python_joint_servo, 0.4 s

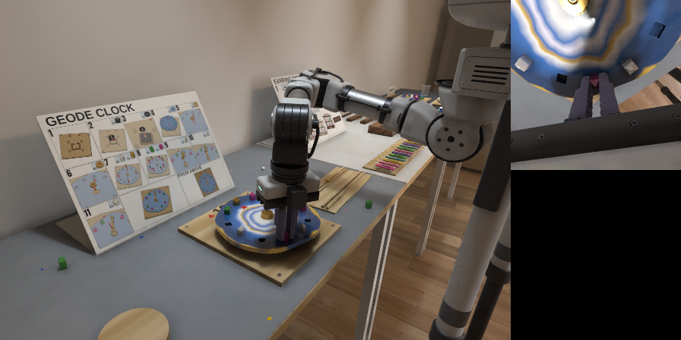R joints -6 98 -86 125 -81 89 -31, 381 369 58, 1 0 -100, -30 -95 0, 11. Torso joints 600. Base. Camera -14 777 426, 71 -59 -38, -64 -77 1
arm.servo_j([-0.110, 1.718, -1.501, 2.174, -1.416, 1.546, -0.545])
arm.gripper.move(0.011)
torso.move(0.600)
base.move(0.000, 0.000, 0.000)

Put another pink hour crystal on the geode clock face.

arm.servo_j([-0.110, 1.717, -1.503, 2.174, -1.417, 1.545, -0.545])
arm.gripper.move(0.022)
